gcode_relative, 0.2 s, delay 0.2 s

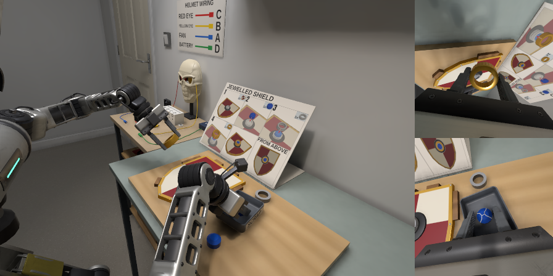R 588 -105 48, 67 19 -72, 28 -96 1, 40. L 483 209 116, 57 -36 -74, 82 24 51, 57. Base. Camera 315 -498 471, 36 83 -43, 92 -39 3

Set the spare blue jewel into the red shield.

T1 G91 G1 X-4.1 Y-2.3 Z17.3
T2 G91 G1 X0.0 Y0.0 Z0.0 A0.0 B0.0 C0.0 S47.0
